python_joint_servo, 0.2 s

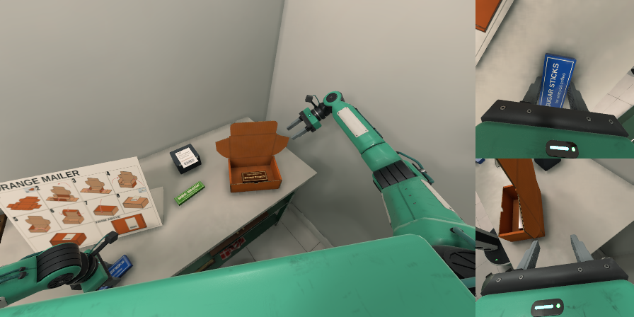R joints 53 44 -37 64 100 -92 -78, 690 -364 175, 3 70 -71, 100 -5 -1, 62. L joints 72 91 -122 137 49 -58 10, 253 398 15, 0 0 -100, -75 -67 0, 49. Torso joints 744. Base. Head -9 49. Camera 132 -12 672, 65 -10 -75, -15 -99 0
right.servo_j([0.920, 0.776, -0.639, 1.119, 1.742, -1.597, -1.363])
right.gripper.move(0.062)
left.servo_j([1.258, 1.589, -2.137, 2.391, 0.848, -1.012, 0.174])
left.gripper.move(0.049)
torso.move(0.744)
base.move(0.000, 0.000, 0.000)
head.move(-0.152, 0.848)

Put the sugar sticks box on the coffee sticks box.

right.servo_j([0.919, 0.777, -0.639, 1.120, 1.742, -1.597, -1.362])
left.servo_j([1.272, 1.614, -2.111, 2.421, 0.880, -1.047, 0.149])
left.gripper.move(0.040)
